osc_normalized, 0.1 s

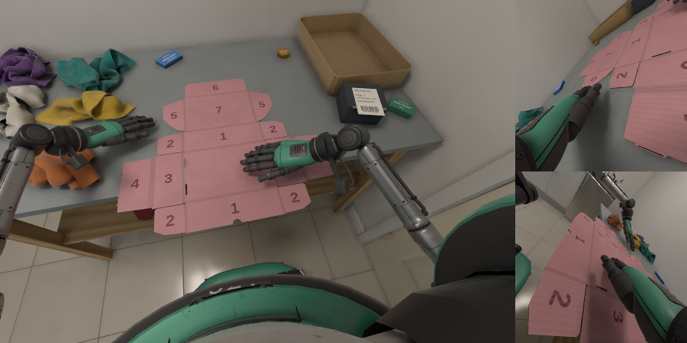R 388 -145 776, 12 12 -99, 28 95 15, 29, tips 55 104 74, 26 143 97, 4 154 102, -17 145 98, -39 120 89. L 566 270 759, 12 -13 -98, -69 70 -18, 29, tips 56 -104 74, 27 -143 97, 5 -153 102, -17 -145 97, -39 -121 88. Base. Camera 122 -15 1285, 49 -12 -86, -20 -98 2

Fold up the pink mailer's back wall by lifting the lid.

[-0.069, 0.026, -0.052, 0.010, -0.064, 0.046, 0.39, 0.000, 0.000, 0.000, 0.000, 0.000, 0.000, 0.000, 0.000, 0.000, 0.000, 0.000, 0.000, 0.000, 0.000, 0.000, 0.000, 0.000, 0.000, 0.000, 0.000, 0.000, 0.39, 0.000, 0.000, 0.000, 0.000, 0.000, 0.000, 0.000, 0.000, 0.000, 0.000, 0.000, 0.000, 0.000, 0.000, 0.000, 0.000, 0.000, 0.000]
